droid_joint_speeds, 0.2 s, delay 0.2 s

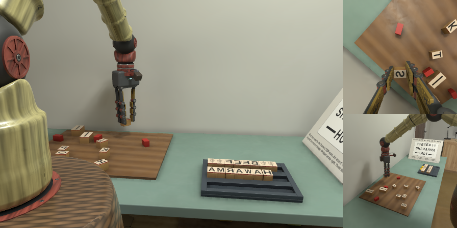R joints 15 43 22 62 0 53 -49, 741 -189 90, 0 0 -100, -56 83 0, 33. Torso joints 231. Base. Camera -392 -195 386, 96 -14 -25, -14 -99 0

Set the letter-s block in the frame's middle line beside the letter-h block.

[0.38, -0.33, 0.17, 0.38, -0.01, -0.23, -0.71, 0.82, 0.000, 0.000, 0.000, 0.00]
